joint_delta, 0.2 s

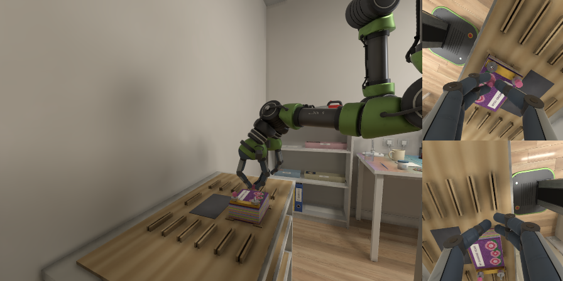R joints -28 -14 107 -23 -60 -143, 409 -87 132, 0 0 -100, -100 5 0, 4, tips 0 -11 145, 12 10 147, -12 10 146. L joints -25 -12 106 -31 -69 -126, 423 122 136, -1 -1 -100, 91 42 -1, 5, tips 0 12 144, 12 -11 146, -12 -10 145. Torso joints 806. Base. Camera 242 731 357, 48 -87 -11, -88 -48 -3

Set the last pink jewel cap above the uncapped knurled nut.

R500500500500500500501t500499500i500500500m500500500 L510492498504513497495t500495498i500506498m500504499 B500500500
